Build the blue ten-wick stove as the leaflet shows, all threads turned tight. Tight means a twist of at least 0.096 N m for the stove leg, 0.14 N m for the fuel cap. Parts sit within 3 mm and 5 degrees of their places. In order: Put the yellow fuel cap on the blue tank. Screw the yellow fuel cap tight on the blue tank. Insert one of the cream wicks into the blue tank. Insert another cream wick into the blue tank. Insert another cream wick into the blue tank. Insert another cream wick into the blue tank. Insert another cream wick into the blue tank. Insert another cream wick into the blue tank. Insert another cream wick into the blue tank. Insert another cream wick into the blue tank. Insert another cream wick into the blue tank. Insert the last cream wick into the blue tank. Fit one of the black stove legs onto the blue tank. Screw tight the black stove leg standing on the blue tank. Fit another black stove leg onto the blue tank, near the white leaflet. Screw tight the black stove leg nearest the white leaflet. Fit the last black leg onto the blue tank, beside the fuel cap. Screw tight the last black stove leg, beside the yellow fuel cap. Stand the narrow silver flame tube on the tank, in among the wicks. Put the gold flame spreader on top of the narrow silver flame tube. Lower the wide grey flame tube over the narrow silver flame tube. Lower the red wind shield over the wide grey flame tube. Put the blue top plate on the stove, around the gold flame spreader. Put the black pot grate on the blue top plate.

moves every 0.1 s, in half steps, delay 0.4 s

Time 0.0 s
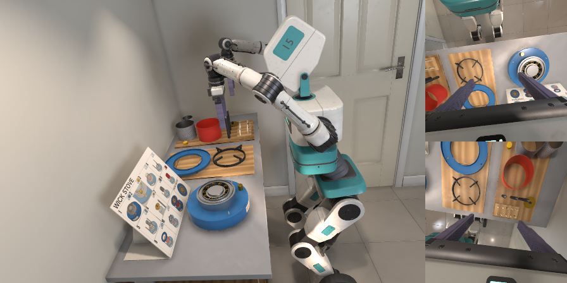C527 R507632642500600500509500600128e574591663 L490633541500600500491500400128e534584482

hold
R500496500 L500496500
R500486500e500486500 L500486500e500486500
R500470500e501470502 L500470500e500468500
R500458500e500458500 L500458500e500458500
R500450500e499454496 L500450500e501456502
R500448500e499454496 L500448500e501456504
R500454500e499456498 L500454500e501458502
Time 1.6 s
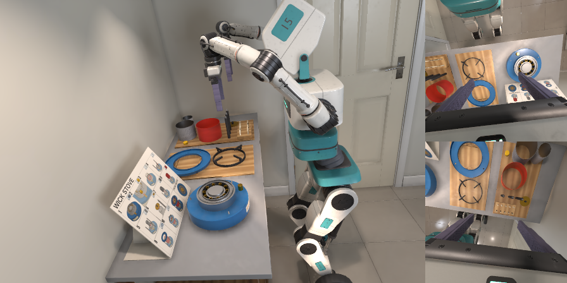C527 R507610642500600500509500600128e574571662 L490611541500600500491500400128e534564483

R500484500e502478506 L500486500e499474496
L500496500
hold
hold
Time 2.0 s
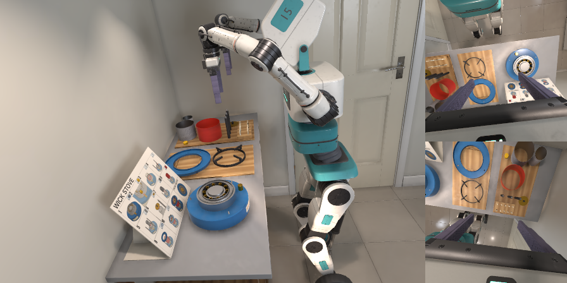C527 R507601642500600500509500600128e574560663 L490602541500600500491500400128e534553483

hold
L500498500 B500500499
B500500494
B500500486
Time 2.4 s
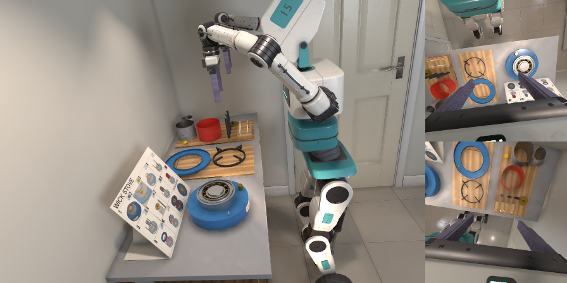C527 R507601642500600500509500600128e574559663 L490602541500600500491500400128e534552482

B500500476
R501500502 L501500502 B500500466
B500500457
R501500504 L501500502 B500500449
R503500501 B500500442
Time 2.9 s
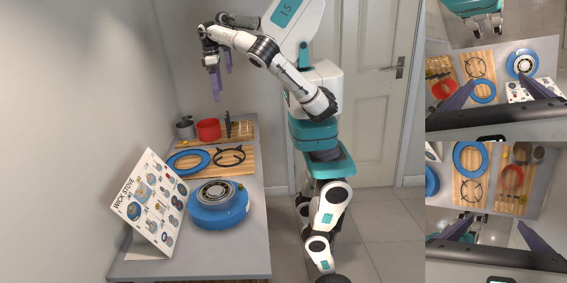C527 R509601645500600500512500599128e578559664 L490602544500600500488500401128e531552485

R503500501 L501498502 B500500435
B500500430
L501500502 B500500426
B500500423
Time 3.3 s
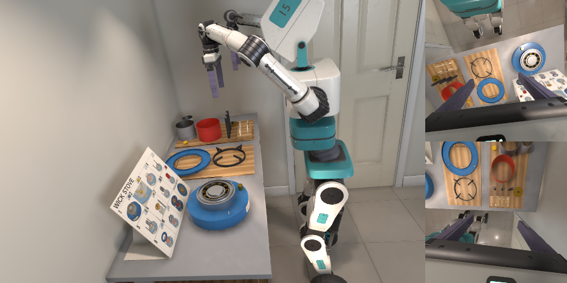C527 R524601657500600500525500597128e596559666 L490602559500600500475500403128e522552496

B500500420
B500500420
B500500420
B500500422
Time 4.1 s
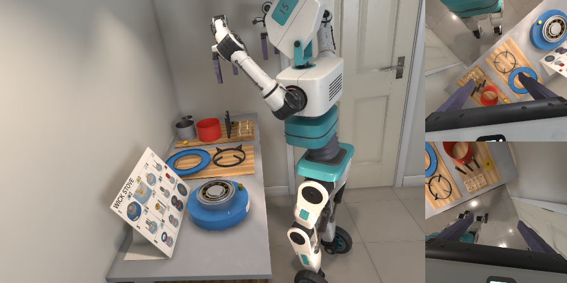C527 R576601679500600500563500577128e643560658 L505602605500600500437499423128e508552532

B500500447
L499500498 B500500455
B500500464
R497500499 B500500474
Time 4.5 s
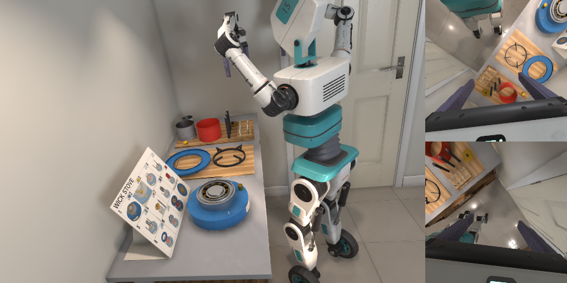C527 R605601681500600500579501562128e666560646 L519602624500600500421499438128e506552552

L497500499 B500500484
R496500501 B500500493
B503500491
B507500478
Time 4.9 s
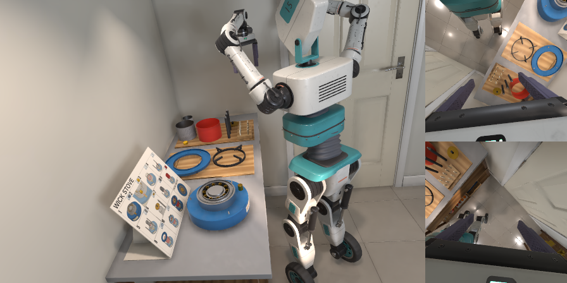C527 R623601679500600500587501550128e679560636 L531602634499600500413499450128e508552565

R503500501 B513500461
B517499447
L503500503 B520499438
B522498433
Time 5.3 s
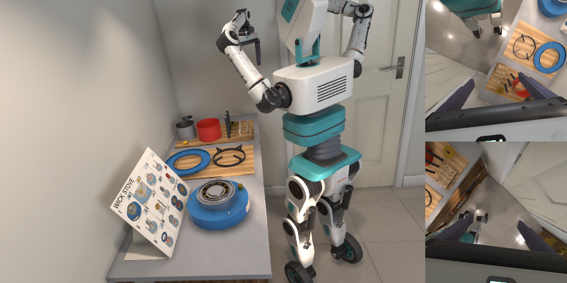C527 R627601678500600500588500547128e682559633 L533602637500600500412500453128e508552569

R502500499 B522499433
R502500499 B520499438
B517499448
B513499461
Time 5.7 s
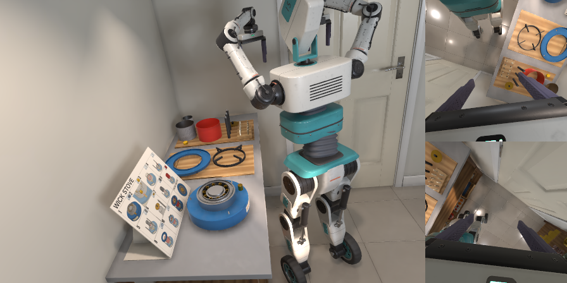C527 R644601679500600500594500533128e690559626 L544602652500600500406500467128e509552588

R497500499 B507500477
L497500499
R496498500 L495500498
hold
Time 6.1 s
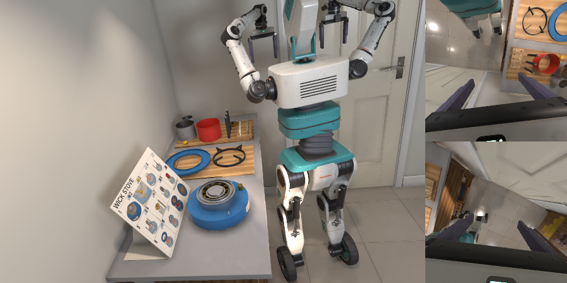C527 R666601676500600500599500514128e701560615 L563602670499600500401499487128e516552616

hold
hold
hold
hold
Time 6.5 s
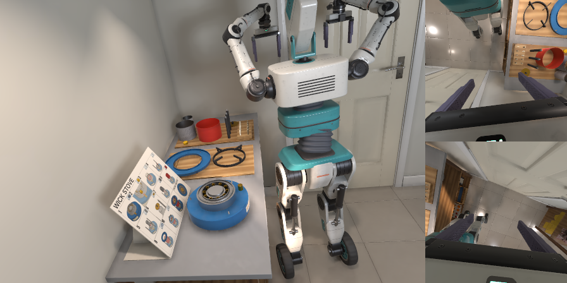C527 R668601675500600500599500511128e701559614 L565602672500600500401500489128e516553618

hold
hold
L484506497500502500460
L462514495500504500460
L429526492500504500460
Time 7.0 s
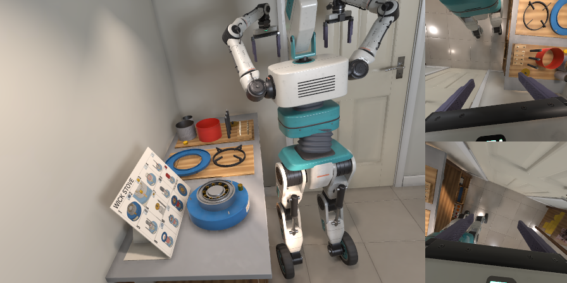C527 R668601676500600500599500511128e701559614 L565602672500600500401500489128e516553618

L400536490500506500500e417516473
L387542489500508500460e408524466
L382544488500508500460e409532463
L382548487498506501460e414538464
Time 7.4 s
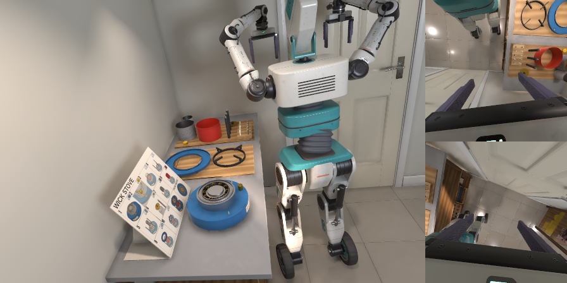C527 R668601676500600500599500511128e702559614 L559604671500600500400500491127e512553617

L382550487498506501500e419542462
L382552488501506502500e428546461
L384550488501506502500e433550459
L384550488498508501500e440552460
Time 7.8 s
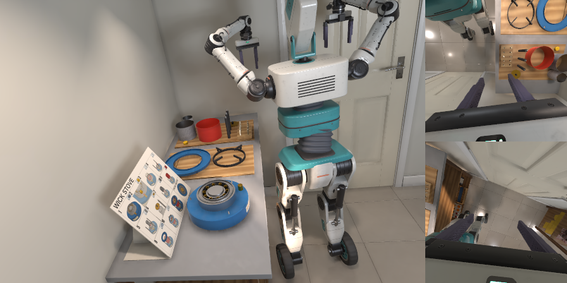C527 R668601676500600500599500511128e702559614 L531615668500600500400500497048e488561608

L384554488498508501500e447552462
L384558488501506502500e453552460
L387558489501506502500e456558463
L389558488501506502500e461566470
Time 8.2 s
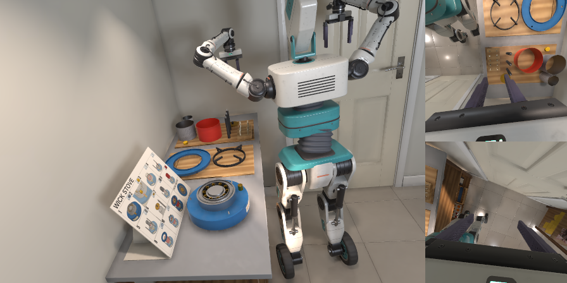C527 R668601676500600500599500511128e702559614 L509624665500600501400500501048e476569601

L389560488499506503500
L389562488499506503500
L390564490501508502500
L391568489501508502500
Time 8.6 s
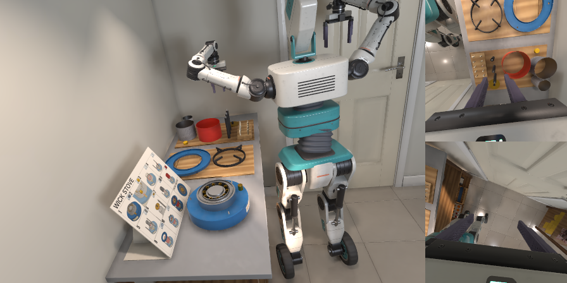C527 R668601676500600500599500511128e702559614 L484637663501600500400501507048e465581592

L393570489501506502500e487546488
L398574491501506502500e491542493
L400578490501506502500e496528500
L404582493501508502500e499524509
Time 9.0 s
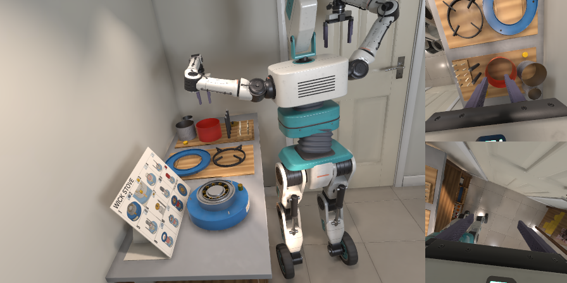C527 R668601676500600500599500511128e701559614 L460651660501600500401501512048e460593586

L410588493501508502500e501526515
L419596494501506502500e505522524
L428602497503506501500
L449600500503506501500
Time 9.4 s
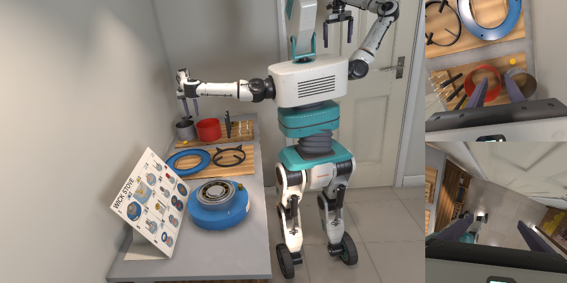C527 R668601676500600500599500511128e701559614 L435670657501600499402501518048e458603586

L467594502
L484570504
L495542504
L500518504
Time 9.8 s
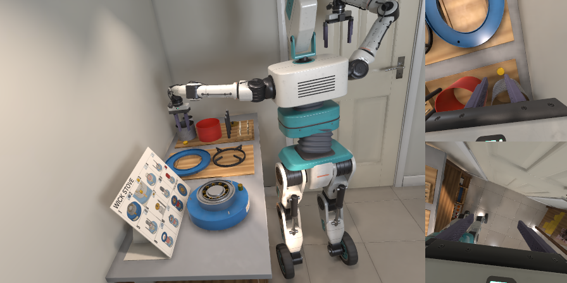C527 R668601676500600500599500511128e701559614 L421689655501600499403501522048e458607591

L501506504501502502500
hold
L500500500
hold
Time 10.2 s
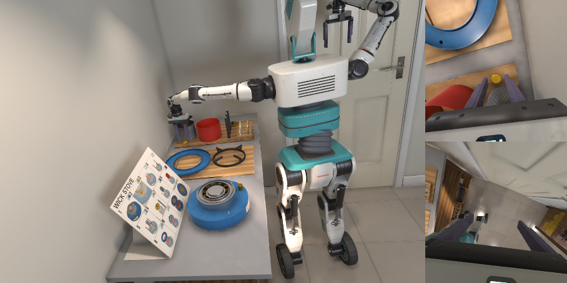C527 R668601676500600500599500511128e701559614 L418702655501600500403501523048e460613597

hold
hold
L504504505
L505508509
L502510506
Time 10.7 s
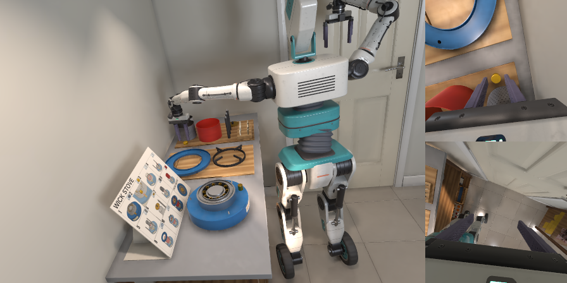C527 R668601676500600500599500511128e701559614 L418703655500600500403500524048e460613597

L501510502
L500518500
L500526500
L500526500
L500520500500498500470
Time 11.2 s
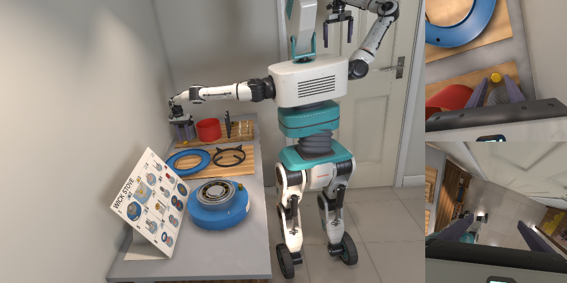C527 R668601676500600500599500511128e701559614 L418704656500600500403500524048e460614598

L500510500
L500504500
L500502500
hold
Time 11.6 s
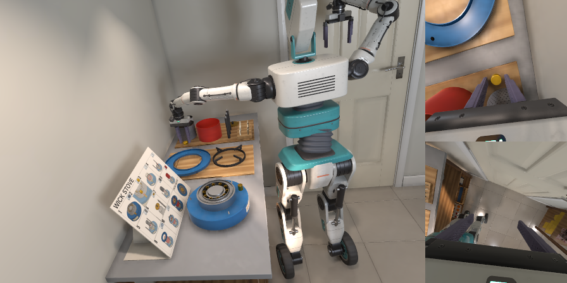C527 R668601676500600500599500511128e701559614 L418709656500600500403500524048e461616599

hold
hold
hold
L501484502500494500500
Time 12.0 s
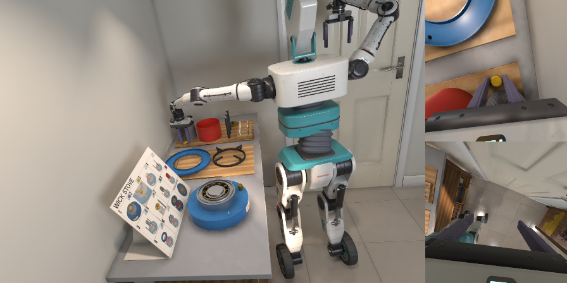C527 R668601676500600500599500511128e701559614 L418710656500600500403500523030e461617600

L503462501500484500500
L515432499500474500500
L532408499500470500500
L555400499499468498500
L574406498499466498500
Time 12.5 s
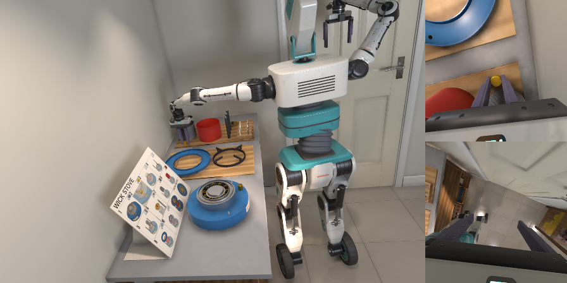C527 R668601676500600500599500511128e701559614 L418709656500600500402500521029e461616600

L591420498499466498500
L604432497499466498500
L612446497497466497500
L619454498497466497500
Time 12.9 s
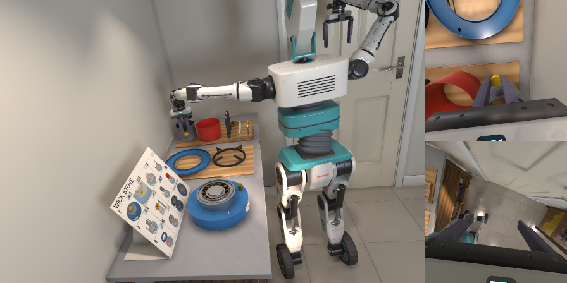C527 R668601676500600500599500511128e701559614 L427689656499600501400499497029e457608587

L623464499499466496500e501488497
L625470498499466498500
L627476497499466496500
L627482497499466496500
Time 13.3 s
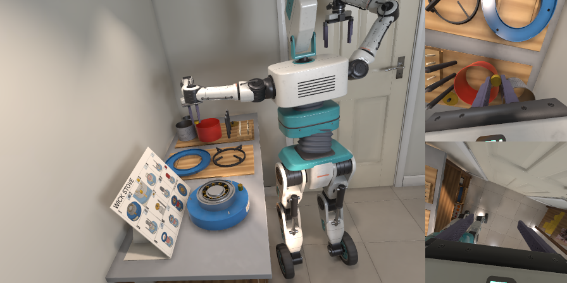C527 R668601676500600500599500511128e701559614 L449674656499600500404499471029e456607581

L627488497499466496500
L627492497499468496500e514472548
L629496497499468496500e521462556
L630498498499466498500e527464567
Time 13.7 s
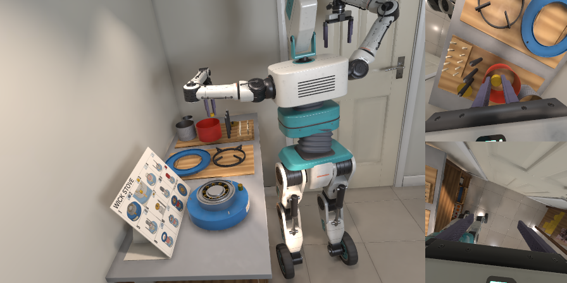C527 R668601676500600500599500511128e701559614 L476668656499600501415499448029e457604584

L630502498499466498500e534468575
L630506498499466496500e543468580
L627508497499466496500e552468583
L629510497499466496500e562470586
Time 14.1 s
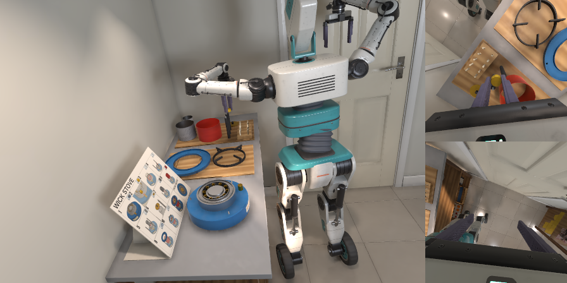C527 R668601676500600500599500511128e701559614 L503666656499600501430500428029e461597596

L629516497499466498500e573474586
L627520497499466498500e583478584
L628524499499466496500e595474578
L625530498500466496500e601480571
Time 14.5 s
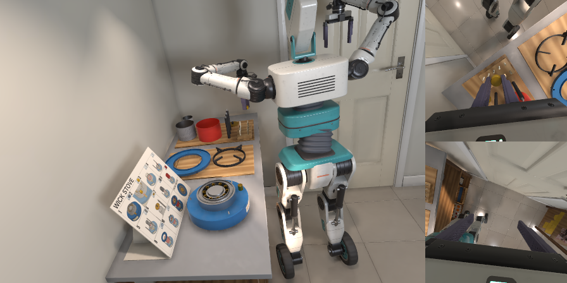C527 R668601676500600500599500511128e701559614 L527667655499600500448500415029e469592609

L611536499501472497500e595496560
L594540499499480498500
L561538498
L532530499
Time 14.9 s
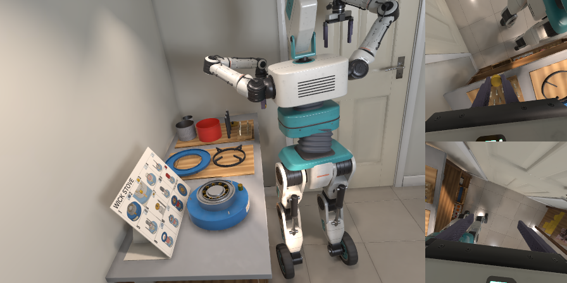C527 R668601676500600500599500511128e701559614 L557671655499600500474500403029e493584631

L511516500501500497500
L504506500
hold
L500500500
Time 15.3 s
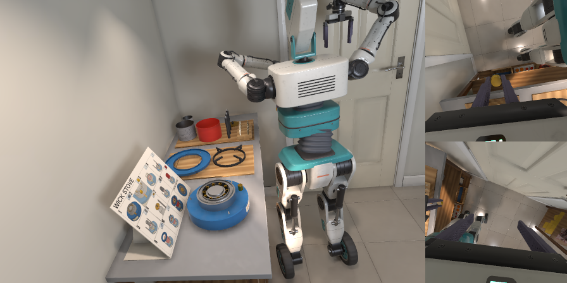C527 R668601676500600500599500511128e701559614 L573678655499600500486499401029e505586639

B499500500
B494500495
B484500487
B472501478
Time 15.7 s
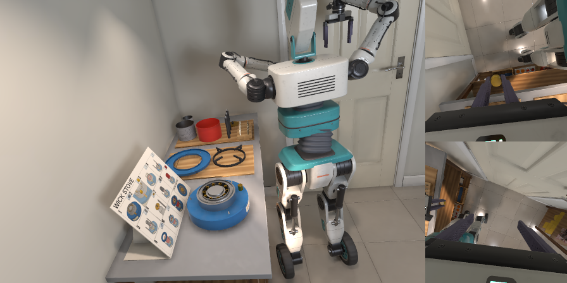C527 R668601676500600500599500511128e701559614 L575680655500600500486500401029e506587640

B460501470
R502498493 L501498497 B451501463
B444502458
B439503454
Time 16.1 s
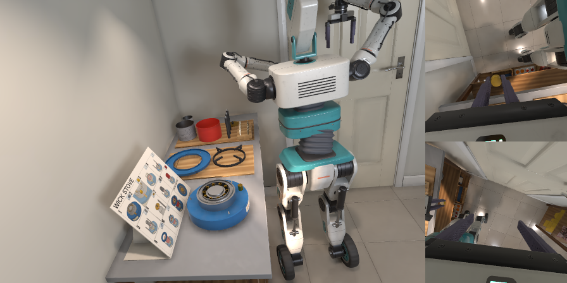C527 R671601670500600499600500508128e702559609 L577681651500600500484500401029e507587638

R499498498 L501500497 B436503451
B435503450
B436503451
B440503454
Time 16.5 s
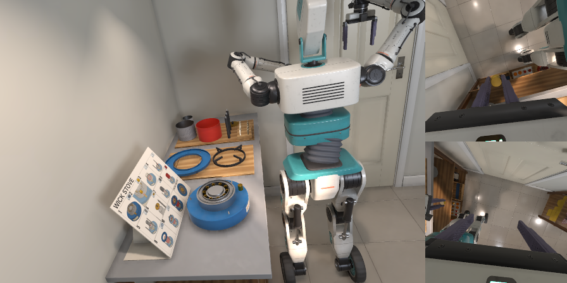C527 R686601632500600500600500495128e709560566 L590680627500600500471500404029e520587623

B447502459
B455502465
B464501472
R500502504 L499500503 B474500480
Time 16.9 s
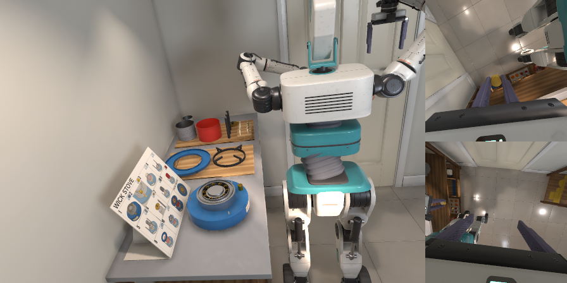C527 R695601595499600500598500482128e709560531 L600680602500600500458500409029e528587610

B486500489
R500502506 L500502504
B501500505
L499502503 B501500512
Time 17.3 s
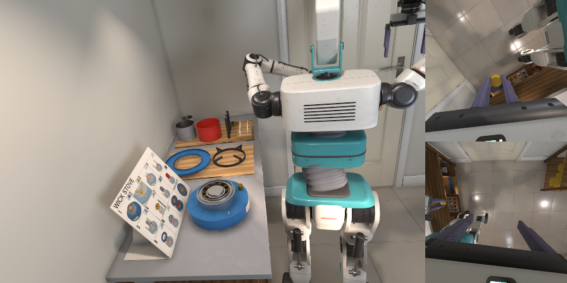C527 R698601566500600500596500472128e706560498 L604680582500600500449500414029e535587596

B500500519
B499500524
R498500501 B499500530
R499500503 B499500536
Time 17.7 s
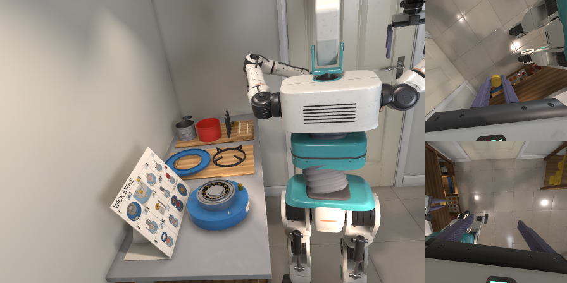C527 R697601565500600500596500472128e705559493 L604681581500600500449500414029e535587594

L498500501 B500500542
B500500548
B500500553
R498500501 B500500557
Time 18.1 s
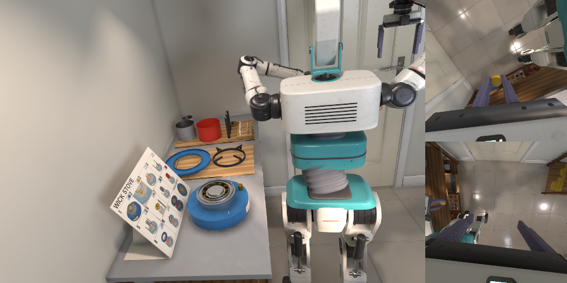C527 R690601574500600500598500481128e704559505 L595680582500600500458500409029e524587588

B500500562
B500500567
B500500570
B500500573
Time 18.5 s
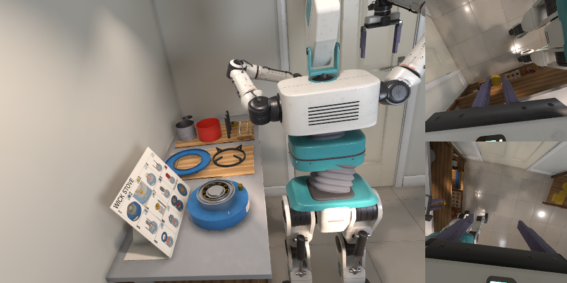C527 R677601588500600500600500495128e701559519 L582680582500600500470500405029e514587580

R500500500 B500500576
B500500579
B500500581
B500500583
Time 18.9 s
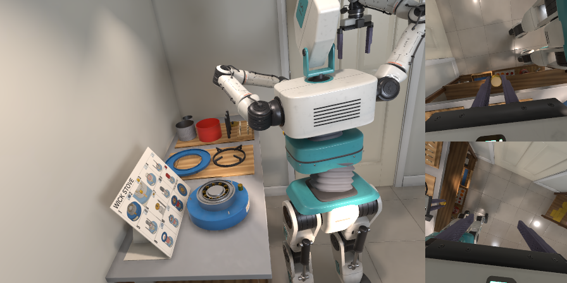C527 R655601604500600499599500515128e693559541 L564680579500600500491500400029e497587563

B500500584
B500500584
L499500498 B500500584
R500500500 B500500584
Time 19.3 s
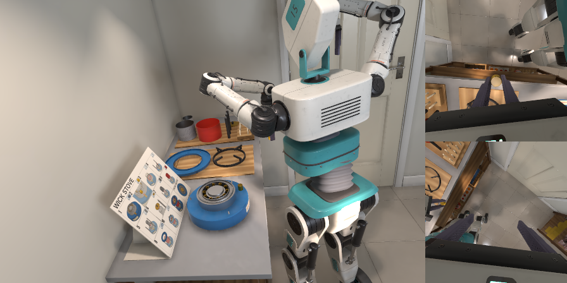C527 R626601617500600499592500539128e678559564 L543680571500600500515500401029e483587540

L498500501500498500500 B500500583
B500500582
L500500500 B500500580
B500500578
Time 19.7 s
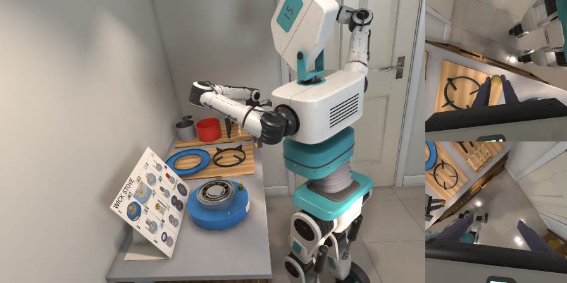C527 R588601623500600499577500564128e650559589 L522680554500600500543500410029e473587504

B500500575
B500500572
B500500568
B500500564
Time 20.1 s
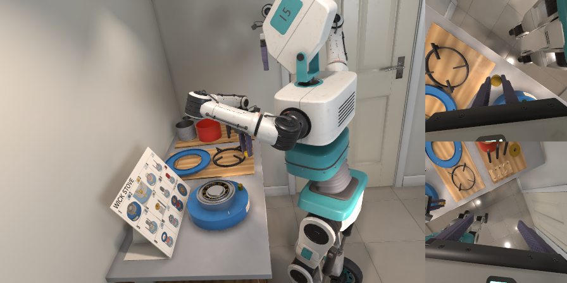C527 R560601620500600500562500579128e631559599 L510681539500600500562500421029e472587482

B500500560
B500500555
B500500550
R503500501 B500500545
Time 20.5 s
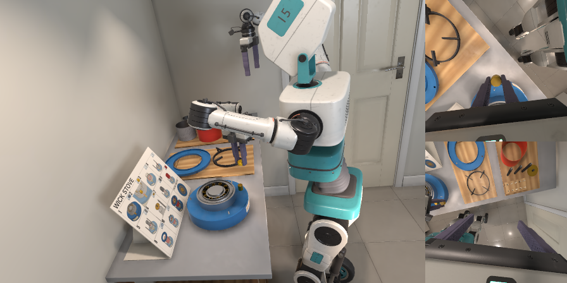C527 R530601610500600500541500591128e600559607 L501681519500600500579500438029e479587452

L501498502 B500500539
B500500533
L501500502 B500500527
B500500521
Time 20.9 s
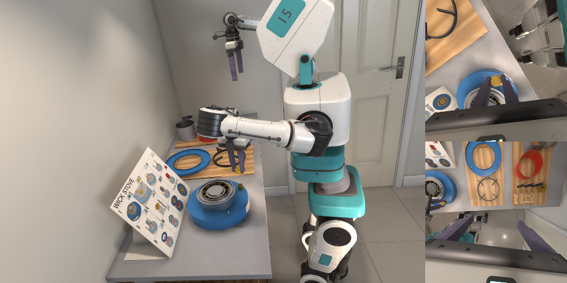C527 R514601600500600500528500596128e586559608 L498680506500600500587500450029e484587438

L500500500500502500500 B500500515
R501500502 B500500508
L501500502
hold
